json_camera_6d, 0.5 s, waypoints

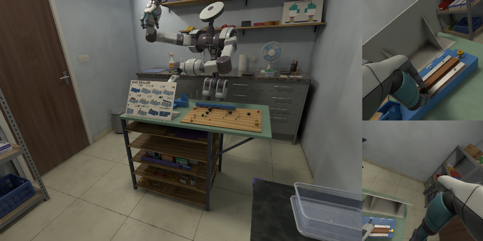R -248 -786 1527, 4 91 41, -62 34 -70, 119, tips 21 -14 152, 30 130 154, 6 130 155. L -90 -252 1710, 4 91 41, 50 -37 78, 9, tips 23 -37 153, 24 -76 155, 9 -56 78. Base. Camera 1395, -4 -91 -41
{"right": {"position": [-0.248, -0.786, 1.527], "rotation": [0.780, 0.229, -0.583, -0.625, 0.342, -0.702], "gripper": 0.119, "thumb": [0.021, -0.014, 0.152], "index": [0.030, 0.130, 0.154], "middle": [0.006, 0.130, 0.155]}, "left": {"position": [-0.090, -0.252, 1.710], "rotation": [-0.864, -0.171, 0.474, 0.502, -0.375, 0.779], "gripper": 0.009, "thumb": [0.023, -0.037, 0.153], "index": [0.024, -0.076, 0.155], "middle": [0.009, -0.056, 0.078]}, "base": [0.000, 0.000, 0.000]}

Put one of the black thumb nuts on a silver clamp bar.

{"right": {"position": [-0.247, -0.787, 1.527], "rotation": [0.780, 0.229, -0.583, -0.625, 0.342, -0.702], "gripper": 0.119, "thumb": [0.021, -0.014, 0.152], "index": [0.030, 0.130, 0.154], "middle": [0.006, 0.130, 0.155]}, "left": {"position": [-0.089, -0.246, 1.711], "rotation": [-0.864, -0.172, 0.474, 0.502, -0.375, 0.779], "gripper": 0.000, "thumb": [0.024, -0.048, 0.150], "index": [0.025, -0.065, 0.151], "middle": [0.009, -0.056, 0.078]}, "base": [0.000, 0.000, 0.000]}
